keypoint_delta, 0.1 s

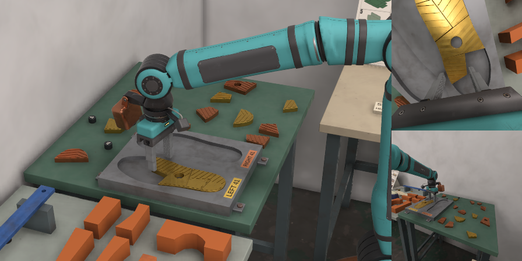R -94 884 1315, 0 100 0, -54 0 -84, 56. Camera 930, 0 52 85, 100 1 0

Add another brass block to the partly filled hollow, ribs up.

R509486518499500502502501500
